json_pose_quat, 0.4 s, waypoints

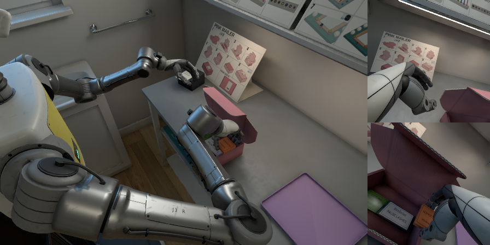R 614 -99 920, 2 0 -100, 100 -2 2, 53, tips 12 13 134, 25 82 136, 7 83 135, -11 83 131. L 675 230 1002, 24 -74 -62, -96 -29 -3, 33, tips 15 -26 134, 25 -75 135, 7 -75 136, -11 -75 131. Base. Camera 212 -545 1637, 32 63 -71, 86 -51 -7
{"right": {"position": [0.614, -0.099, 0.920], "rotation": [0.007, 0.715, 0.699, 0.007], "gripper": 0.053, "thumb": [0.012, 0.013, 0.134], "index": [0.025, 0.082, 0.136], "middle": [0.007, 0.083, 0.135], "ring": [-0.011, 0.083, 0.131]}, "left": {"position": [0.675, 0.230, 1.002], "rotation": [0.248, 0.718, -0.544, 0.357], "gripper": 0.033, "thumb": [0.015, -0.026, 0.134], "index": [0.025, -0.075, 0.135], "middle": [0.007, -0.075, 0.136], "ring": [-0.011, -0.075, 0.131]}, "base": [0.000, 0.000, 0.000]}

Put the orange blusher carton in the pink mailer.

{"right": {"position": [0.618, 0.047, 0.904], "rotation": [0.008, 0.711, 0.703, 0.007], "gripper": 0.038, "thumb": [0.011, 0.029, 0.132], "index": [0.024, 0.074, 0.135], "middle": [0.006, 0.078, 0.134], "ring": [-0.011, 0.081, 0.131]}, "left": {"position": [0.678, 0.229, 1.003], "rotation": [0.259, 0.732, -0.503, 0.380], "thumb": [0.014, -0.026, 0.134], "index": [0.024, -0.074, 0.135], "middle": [0.007, -0.074, 0.135]}}
